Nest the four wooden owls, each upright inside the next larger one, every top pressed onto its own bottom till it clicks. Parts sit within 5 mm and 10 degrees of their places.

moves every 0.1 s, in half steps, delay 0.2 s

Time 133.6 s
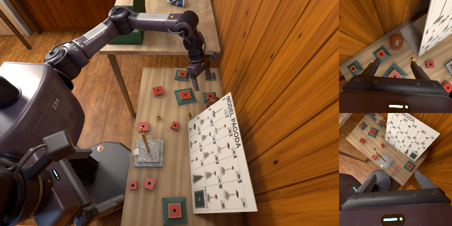C558 R468590269533589533568502427110e372558218 L540662391530592475436500423088e448604429

hold
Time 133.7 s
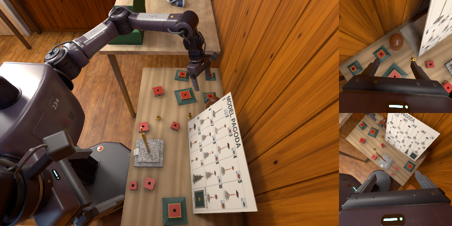C558 R468590269533589533568502427110e372558218 L540662391530592475436500423088e448604429

done
